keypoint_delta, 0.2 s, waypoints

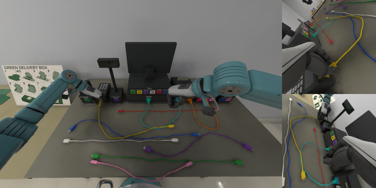R 144 341 260, 3 100 3, -73 0 69, 0, tips 15 41 124, 21 51 126, 5 50 125. L -267 478 384, 0 100 4, -100 0 0, 10, tips 16 -32 125, 20 -58 125, 5 -57 125. Base. Head 0 46. Camera 519, 0 72 70, 100 0 0

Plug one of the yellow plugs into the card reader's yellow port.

R500500500500500500500500500t501504499i500497499m500500500 L501500502510500501490500499t501478493i500513495m500509496 B500500500 E500500
